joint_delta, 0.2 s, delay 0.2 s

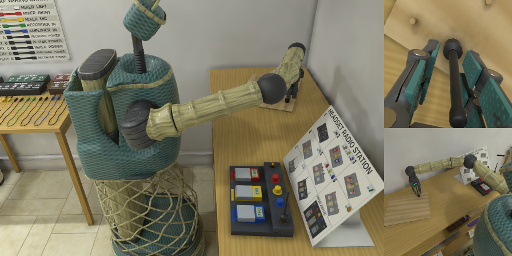R joints 105 -6 80 69 -72 -85 71, 747 310 62, 0 -1 -100, -2 100 -1, 31. Torso joints 512. Base. Camera 388 -1216 901, -9 82 -57, 100 8 -5

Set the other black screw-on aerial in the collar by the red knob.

R500499500500500500500469 B500500500
